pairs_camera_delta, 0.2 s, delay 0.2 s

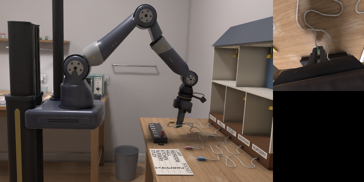R 204 155 1197, -16 96 22, 11 24 -96, 12. Base. Camera 1158, 3 -99 -14

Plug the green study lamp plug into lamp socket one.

position x=-28 y=-31 z=+22 rotation rx=+3.0 ry=+3.5 rz=-16.9 grip=-12 | base forward=+0 left=+0 turn_left=+0.0
